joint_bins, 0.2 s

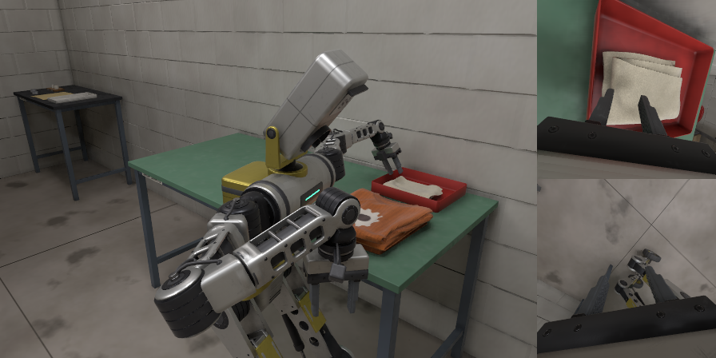R joints 95 71 -69 132 -70 108 -66, 297 -260 987, 0 0 -100, -76 -64 0, 59. L joints 101 116 -92 41 103 -76 -3, 81 817 878, 43 17 -89, 88 -29 37, 40. Torso joints 329. Base. Camera 563 -862 1506, -52 77 -36, 83 55 -2

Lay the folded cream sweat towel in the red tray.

128 128 128 128 128 128 128 138 104 136 150 155 115 125 150 108 128 128 128 128
